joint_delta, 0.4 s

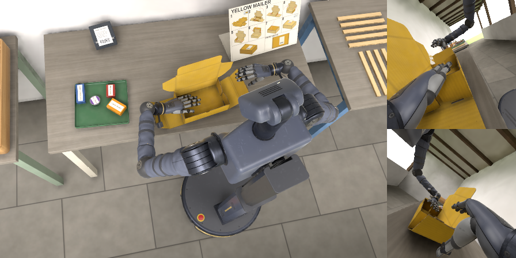R joints -5 45 -5 94 130 -71 -94, 404 -224 124, 16 71 -68, 14 67 73, 96, tips 16 -12 123, 21 105 124, 4 106 125, -13 107 122, -28 104 102. L joints 19 32 -35 80 105 -73 -80, 405 105 10, -22 -45 -86, -5 89 -46, 29, tips 56 -104 74, 27 -143 97, 4 -153 102, -18 -145 97, -39 -124 84. Torso joints 741. Base. Camera -159 426 1534, 29 -20 -94, -42 -90 6

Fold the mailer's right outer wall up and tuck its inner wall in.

R515381496379554426388500t500500500i500501500m500500500r500500500l500501500 L500489495465505489490502t501501501i500500500m500501501r500500500l500500500 T499 B500500500
